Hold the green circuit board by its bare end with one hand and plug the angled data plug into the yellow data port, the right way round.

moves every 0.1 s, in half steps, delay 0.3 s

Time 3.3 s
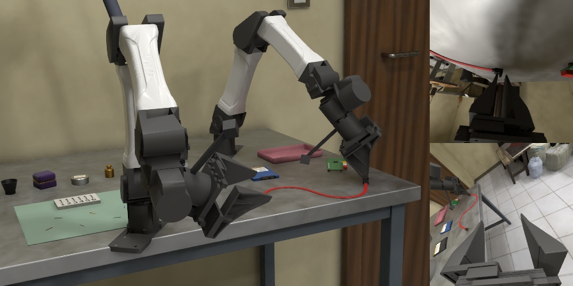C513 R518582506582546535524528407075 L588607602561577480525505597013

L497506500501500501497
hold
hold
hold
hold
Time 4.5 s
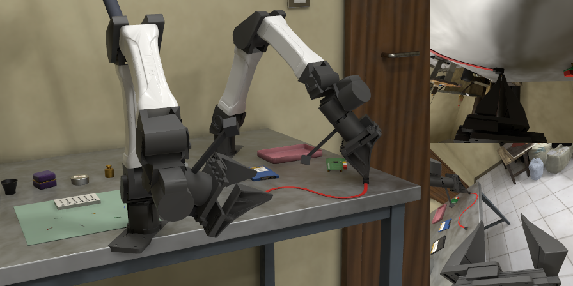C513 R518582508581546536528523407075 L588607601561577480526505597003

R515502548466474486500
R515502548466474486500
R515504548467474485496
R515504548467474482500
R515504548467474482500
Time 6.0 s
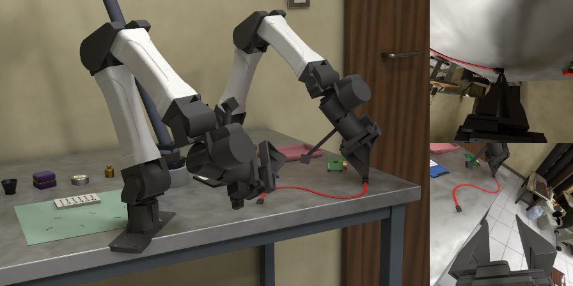C513 R527580542575542551565442451056 L588606601561577480526505597003

R513500549474476469500 L469468514473486524500
R515500548474476469500 L465476516471486527500
R515500548477474469500 L462478516471484527500
R515500548477474469496 L459480516472484529500
R513500549480476469500 L462480516472484529500
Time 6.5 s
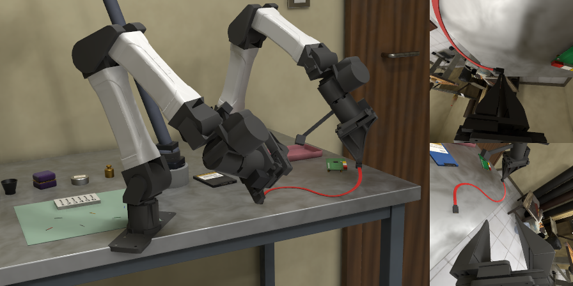C513 R530579553573536558557421477053 L583596603553581474518519596003

R513500549481476468500 L462482516471484527500
R513498549483476466500 L463480515471484527500
R513498549483476466496 L463478512471484527500
R512496551484476465500 L465478510471484527500
R512496551487476465500 L463480512471484527500
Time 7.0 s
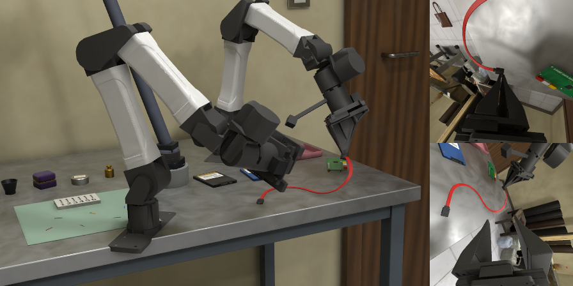C513 R534579564569529567538408501049 L575592607539583461500543590003

R512496551487476465500 L462480513471484527500
R512496551488476463495 L465478513469484526500
R512498551488476463500 L468476513469484526500
R512498551491476463500 L466476512469484526500
R512496551492476462500 L468478510471484527500
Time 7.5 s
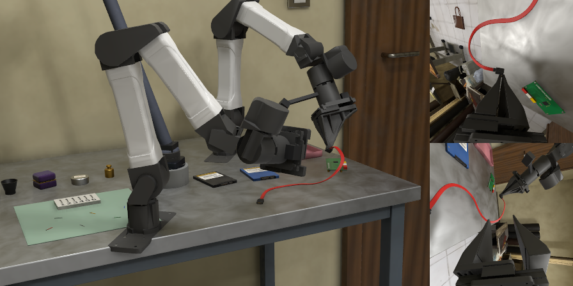C513 R536578576561519577510402517045 L566588610527580446477559577003

R510494549494476463496 L469478512471484527500
R509496551495474462500 L468476510468484527500
R509496551495474462500 L463476509469486526500
R509496551498476462500 L463476509469486526500
R509494551500478463500 L466476509469486526500
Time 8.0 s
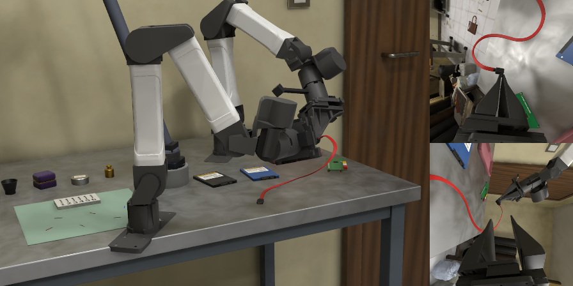C513 R539577588550508586477405522036 L559583613519571432455568558003

R512496554500480469500 L470476510471486524500
R515496554501484476497 L473478510475486523500
R512498545500490486500 L479482507480490517500
R507498535 L486486506486494511500
R504498521 L494490503492496506500
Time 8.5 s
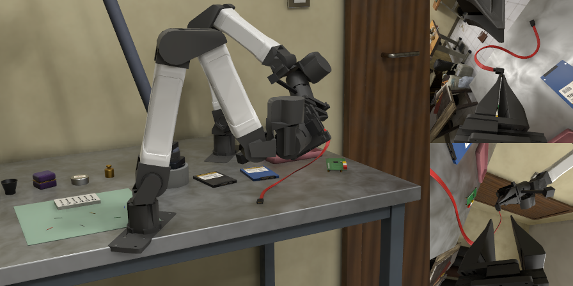C513 R542576600535497594448417517036 L551578616514556419435567535003

hold
R503502503500500500500
hold
hold
hold
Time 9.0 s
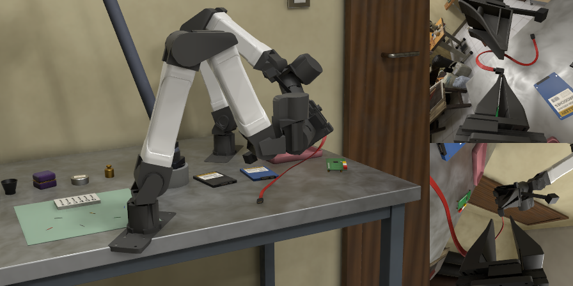C513 R544576607530495595442420514033 L548576617514550415427564525003

hold
hold
hold
hold
hold
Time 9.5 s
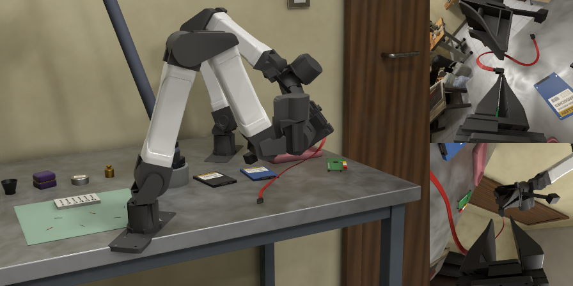C513 R544576607530495595442420514033 L548576617514550415427563525003

R501500507503500497500
R503500514506498497497
R505498524510496496500
R506498531510494496500
R506498534510494496500
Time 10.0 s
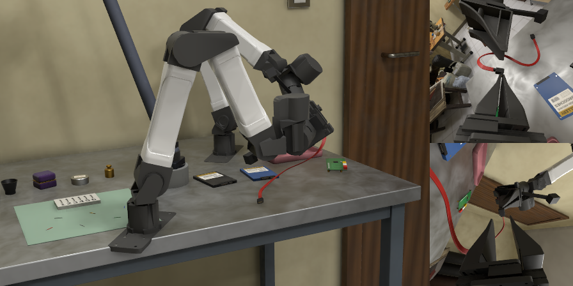C513 R544576607530495595441420514033 L548576617514550415427563525003

R506498531508496497500
R505498524506498497500
R504498516504500499495
hold
R503498503500500500500
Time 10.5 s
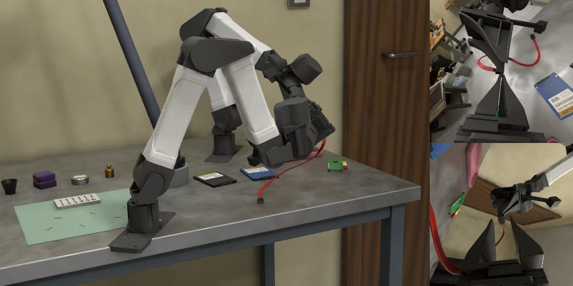C513 R545576614526487596439421506031 L548576617514550415427563525003

hold
R501500501500500500474
hold
hold
hold
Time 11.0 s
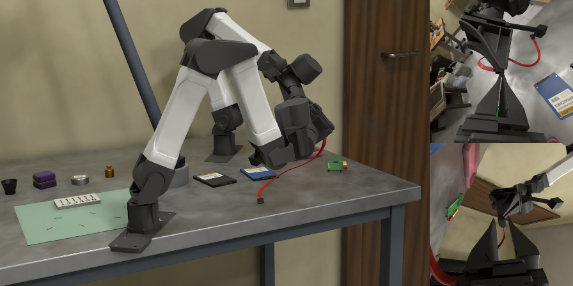C513 R545576616525486596438421505026 L548576617514550415427563525003

hold
hold
L499496499497500500518
hold
hold
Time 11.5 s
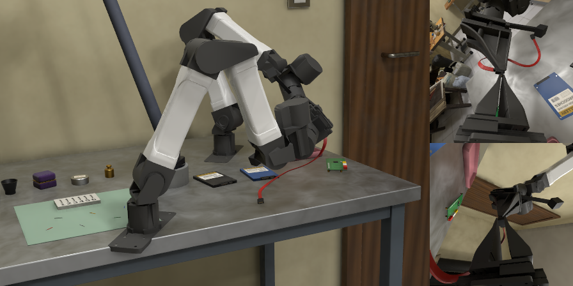C513 R545576616525486596438421505013 L548576617514550415427563525003

hold
L500496503497502500507
L500496511
L506500523501500501516
L515506537506498506500
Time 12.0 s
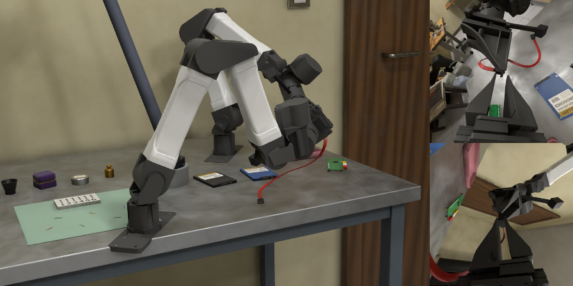C513 R545576616525486596438421505013 L548576617514550414427564525021

L526512545509494511506
L536520549513490518500
L544528549519488524505
L550534546522486527500
L553540543523486528504
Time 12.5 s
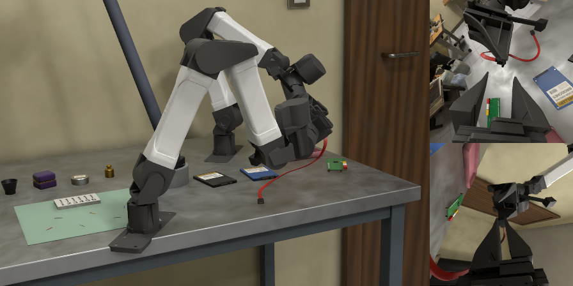C513 R545576616525486596438421505013 L550577623514552416424561525050

L553542543524484529500
L553542543526484531505
L553540543526484531500
R500496500 L550540543526484528504
R500490500 L549542542526484528500
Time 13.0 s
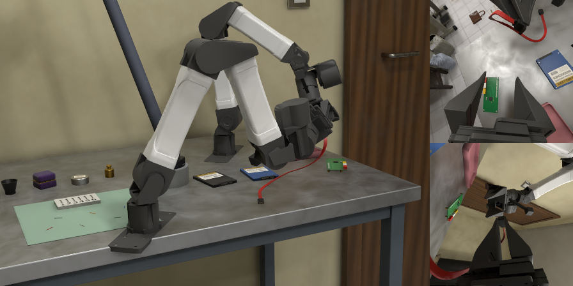C513 R545576616525486596438421505013 L562585634511568427411540524059

R500482500 L546546542523486528503
R500474500 L540544536520488525500
R503472500 L529540528516490518500
R503474500 L517530517510494513500
R500480500 L509520508
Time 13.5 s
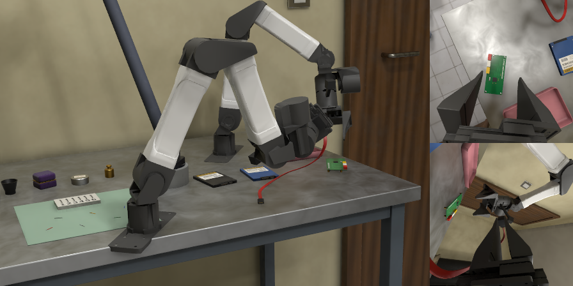C513 R545575616525486596438422505013 L574594644502582443403514517071

R500488500
L501506501
hold
hold
hold
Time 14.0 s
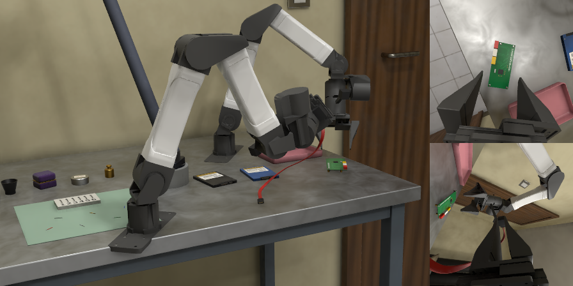C513 R545570616525486596438422505013 L579600647497586449401505514071

L501510504503498500500
L501518507503498500497
L502530510504498501500
L500538511503496503497
L499538510
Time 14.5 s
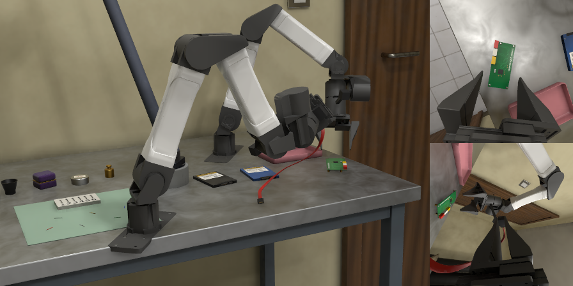C513 R545570616525486596438422505013 L579601647497586449401504514071

L499534507
L501526504
L501516504503500500500
hold
L501506501
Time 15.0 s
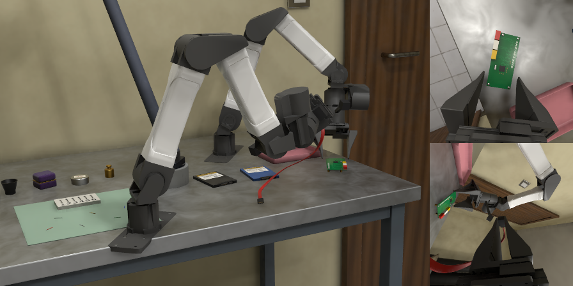C513 R545570616525486596438422505013 L579608649497587450401503512065

L501506501501500499460
L501504504501500499460
L499504504501500501460
L497504503501500501490
L499504501501500501490
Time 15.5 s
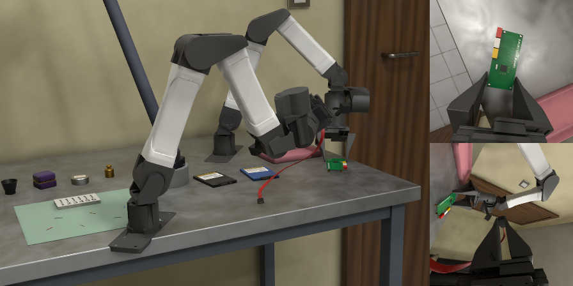C513 R545570616525486596438422505013 L579610649497587450401504512049

L499504501503500500490
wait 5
R501500501497500497500
R500504503491500492500
R500508508483500486500
R497512514477500480500
R497516517473496476500
R497520517470494473500
R496520516467492471500
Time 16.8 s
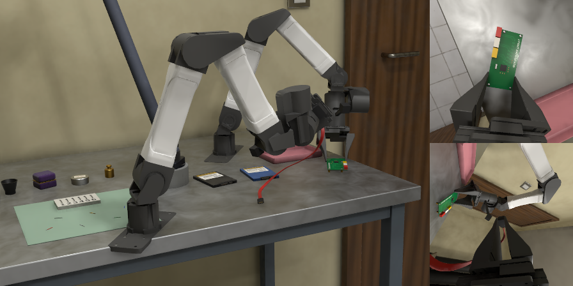C513 R545571616525490596435425509013 L579610649497587450401504512049

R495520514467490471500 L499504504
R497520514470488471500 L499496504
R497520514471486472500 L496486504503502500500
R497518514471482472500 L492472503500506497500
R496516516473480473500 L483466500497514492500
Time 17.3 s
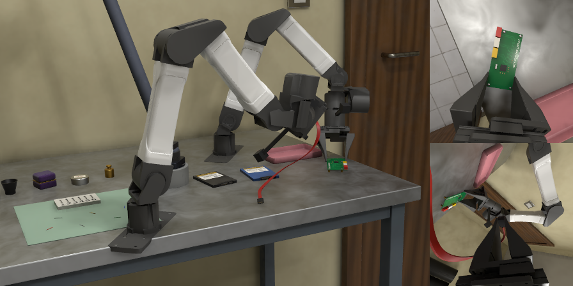C513 R545575620519508598420444521013 L579610649497587450401504512049

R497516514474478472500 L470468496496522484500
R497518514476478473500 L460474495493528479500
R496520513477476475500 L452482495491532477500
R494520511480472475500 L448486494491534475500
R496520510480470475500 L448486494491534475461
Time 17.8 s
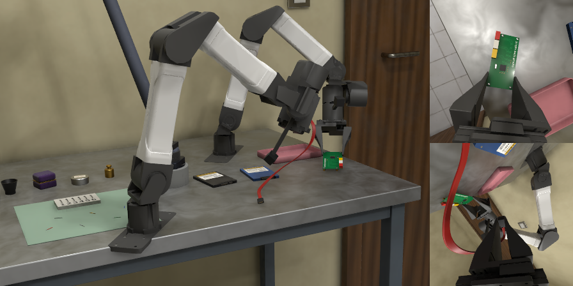C513 R544579624509526596407467517013 L576604649497587450402508520050

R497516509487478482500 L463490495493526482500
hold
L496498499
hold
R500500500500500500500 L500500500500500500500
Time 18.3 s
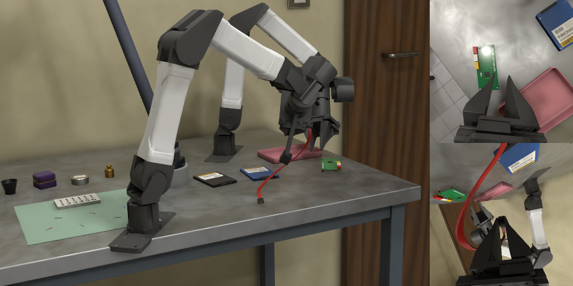C513 R543583626496540592401488501013 L565601648499584445413526542015

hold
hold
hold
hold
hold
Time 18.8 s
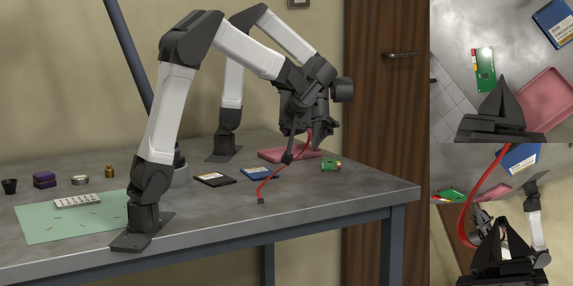C513 R542583627495540591401489499013 L564601648499584445414527543000

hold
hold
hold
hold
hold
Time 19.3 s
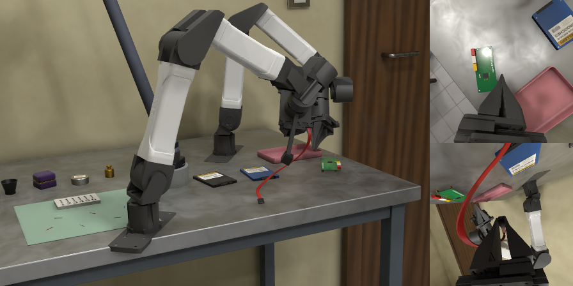C513 R542583627495540591401489499013 L564601648499584445414527543000

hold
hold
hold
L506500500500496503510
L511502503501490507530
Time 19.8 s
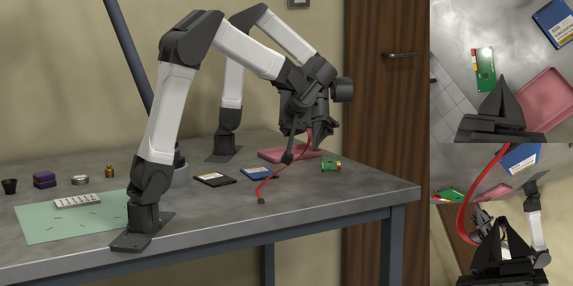C513 R542583627495540591401489499013 L564601648499584445414527543000

L523504503504482513500
L530506504506474517526
L538508504507468521500
L541510504507466524517
L535516504507470521500
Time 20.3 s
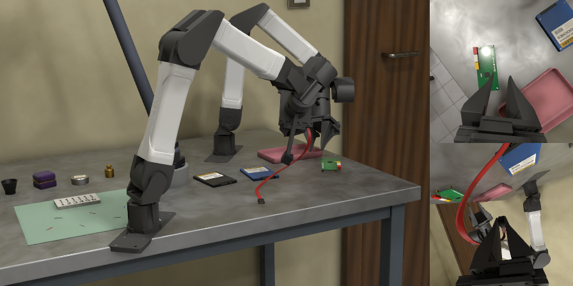C513 R542583627495540591401489499013 L566601648499584446411523538030

L527524507506476517497
L517532505503484511500
L510534504503492506500
L504528501
L501520501501498501500
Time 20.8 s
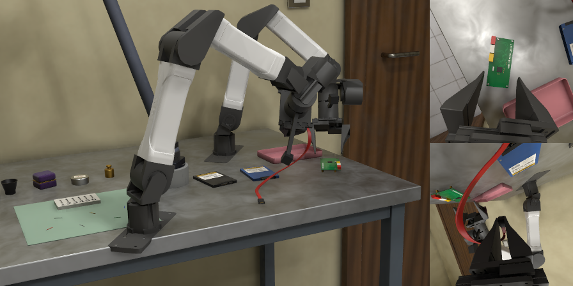C513 R542583627495540591401489499013 L574604649498586449402507517065

hold
L500506500
hold
L500502500500498500460
L500502500500498500460
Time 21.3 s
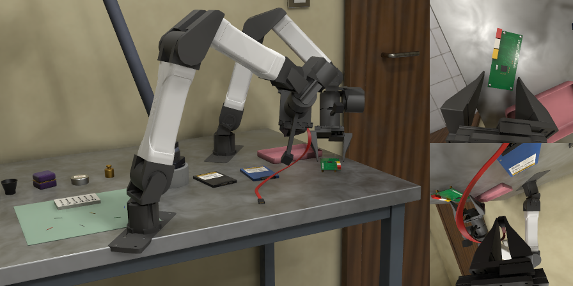C513 R542583627495540591401489499013 L575610649497587450401505514065

L501502501500500500460
L501502501
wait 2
L500502500501500501460
L500502500501500501490
L501502501501500499490
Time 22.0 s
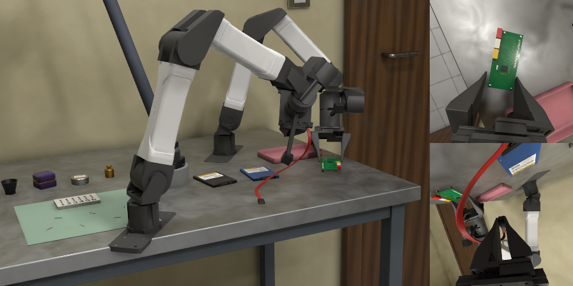C513 R542583627495540591401489499013 L575610649497586450401505513049

L501502501501498499490
hold
L500502503
hold
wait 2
L500492500
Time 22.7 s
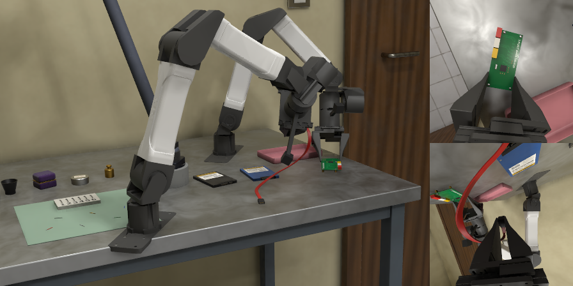C513 R542583627495540591401489499013 L575610649498586450401505513049

L497482500501502499500
L492470500499506496500
L484466502497512492500
L473468499496520484500
L465476493493528479500
L457482492491532477500
L455484492490534476500
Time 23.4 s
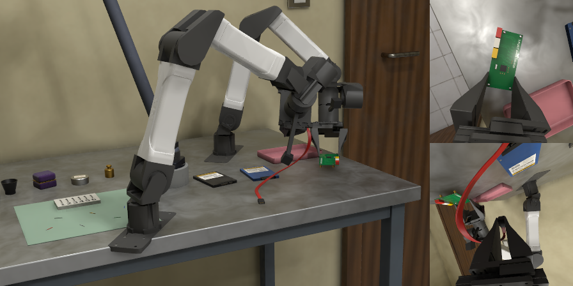C513 R542583627495540591401489499013 L574605649498586450402507516049

R499502501499496499500 L453486491488534475500
R499506504497490494500 L455486489488534475500
R497510506496480490500 L455486489490534473500
R496512510494472486500 L457486489490534473500
R492514511494466483500 L457486492488534475500
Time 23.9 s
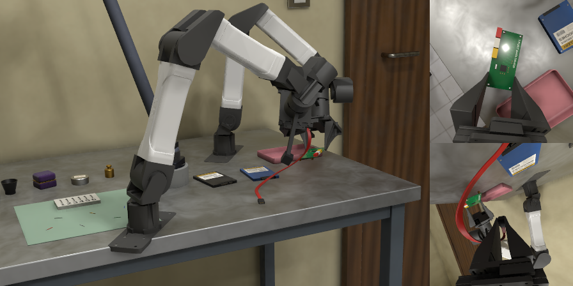C513 R542583627495540591401489499013 L564601648500584445411525538049

R492516514493462479500 L457486492488534475500
R492518511491460480500 L455486492490534473500
R493518513491460480500 L453486491490534476500
R494518511493462482500 L455488492490532476500
R496518510493466482500 L459488493490530479500
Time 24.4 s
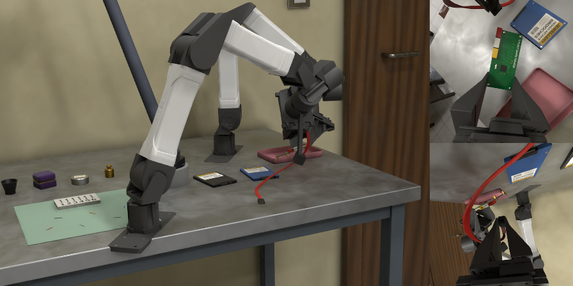C513 R542586629481546586402501478013 L554599646500579439431544558049

R499514507494474486500 L469490495491522483500
R499510504496482490500 L480492495494516489500
L487494496
hold
hold
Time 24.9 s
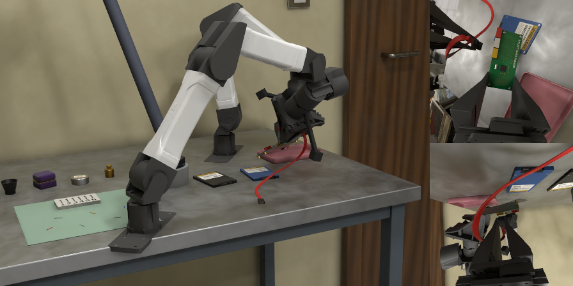C513 R541589631465555576414513451013 L545596645499575434456559568049

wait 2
R501504501
R500504503
R497502506499498499500
R493502510500498500500
R490502513
R492504514501498501500
